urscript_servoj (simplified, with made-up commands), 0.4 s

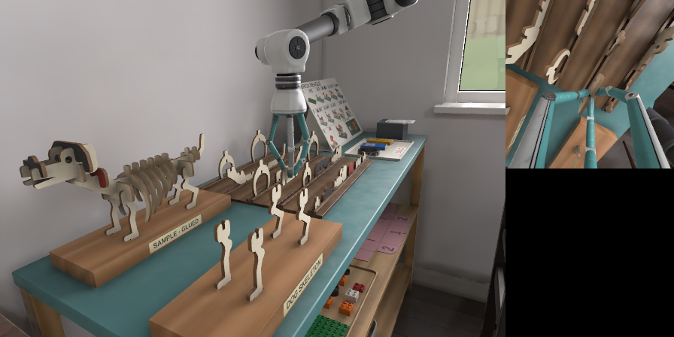R joints 80 72 -100 105 -99 72 63, 427 -347 84, 1 0 -100, -88 48 -1, 7, tips 0 -6 199, 10 7 199, -9 7 199. Torso joints 458. Base. Camera 471 459 342, 6 -95 -29, -100 -4 -5
servoj([1.3879, 1.2602, -1.7395, 1.8287, -1.7304, 1.2485, 1.0995])
rq_move(245)
set_thumb([0.000, -0.006, 0.199])
set_index([0.010, 0.007, 0.199])
set_middle([-0.009, 0.007, 0.199])
set_torso([0.458])
set_base([0.000, 0.000, 0.0000])

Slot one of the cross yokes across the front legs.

servoj([1.4790, 1.1306, -1.6669, 1.8844, -1.6767, 1.4120, 0.9791])
rq_move(248)
set_thumb([0.000, 0.012, 0.192])
set_index([0.004, -0.005, 0.194])
set_middle([-0.003, -0.006, 0.195])
set_base([0.000, 0.000, -0.0003])
